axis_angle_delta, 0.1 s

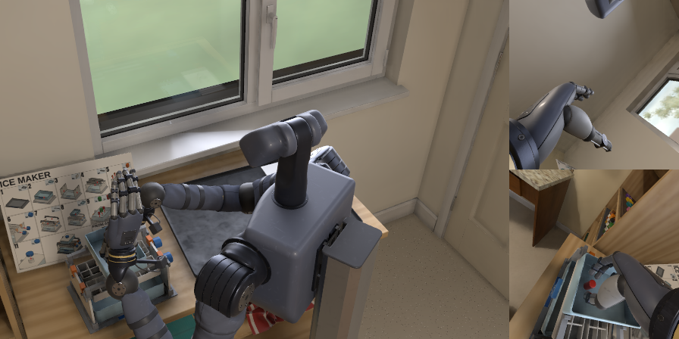R 517 84 193, -1 2 -100, 58 81 1, 34, tips 15 22 124, 24 71 126, 6 71 125, -10 40 63, -22 39 57. L 393 168 589, 73 -49 47, 56 4 -83, 96, tips 15 12 123, 21 -106 124, 4 -106 125, -13 -107 122, -28 -104 102. Base. Camera -402 930 1532, 39 -66 -64, -85 -53 3

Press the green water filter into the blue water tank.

right position: 0.0 0.0 0.0; gripper: 3.5; thumb: 0.0 0.0 0.0; index: 0.0 0.0 0.0; middle: 0.0 0.0 0.0; ring: 0.0 0.1 0.2; little: 0.1 0.0 0.2
left position: 0.0 0.0 0.0
base: 0.0 0.0 0.0
